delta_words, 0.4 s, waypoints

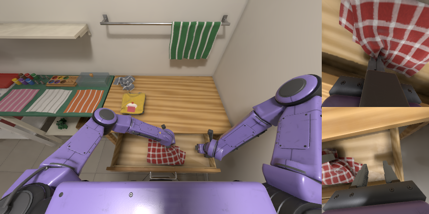R 254 727 199, 0 95 30, 100 0 0, 44. L 56 812 258, 12 98 16, -99 13 -7, 5. Base. Head 0 54. Camera 1547, 0 81 58, 100 0 0

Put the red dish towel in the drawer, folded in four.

R right 0 L left 25 up 19 near 14 tipnear 1 ccw 6 tipright 11 close 3 B500500500 E501500
